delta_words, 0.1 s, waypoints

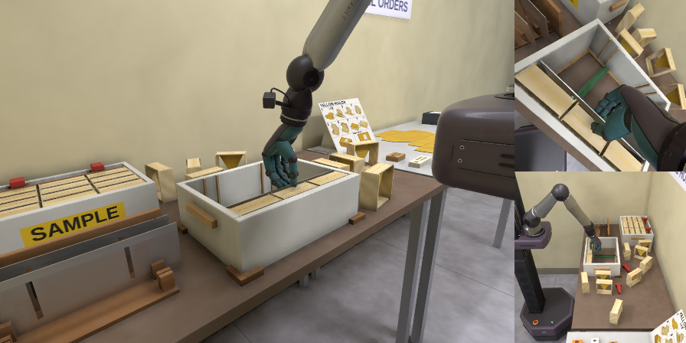R 56 234 632, 24 93 -26, -71 35 61, 20, tips 15 29 124, 21 64 126, 4 64 125, -12 65 122, -28 67 109. Base. Camera 1145, -1 31 95, 100 5 0

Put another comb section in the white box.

R right 3 near 6 tipaway 1 open 2t500499500i500501499m500500500r500500500l500499500 B500500500
